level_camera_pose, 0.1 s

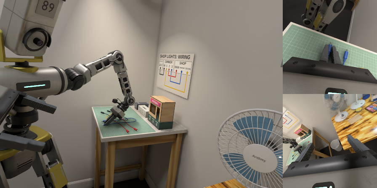R -206 166 338, 81 43 40, 27 32 -91, 110. L -186 420 955, -63 69 -37, -51 0 86, 11. Base. Camera 1256, 2 21 98, 100 -9 0
R448542334581543540527532409110 L454605489437569463449500586011 B500500500

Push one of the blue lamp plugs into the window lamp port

L454604489438569462449500586000
